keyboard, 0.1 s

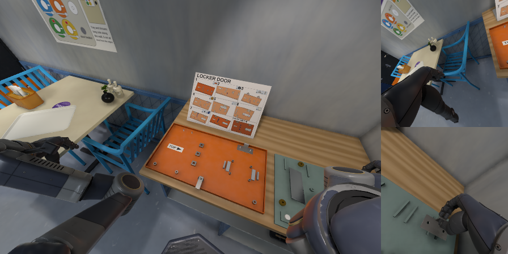R 747 601 264, 0 100 0, 38 -1 93, 5, tips 15 37 124, 24 56 125, 6 57 125, -10 41 57, -21 41 52. L -425 445 261, 0 100 0, 19 0 -98, 96, tips 15 12 123, 21 -106 124, 4 -106 125, -13 -107 122, -28 -104 102. Base. Camera 668, 0 73 68, 100 0 0

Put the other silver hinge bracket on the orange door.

R> a21 r11 w9 x5 ring -1 1 -1
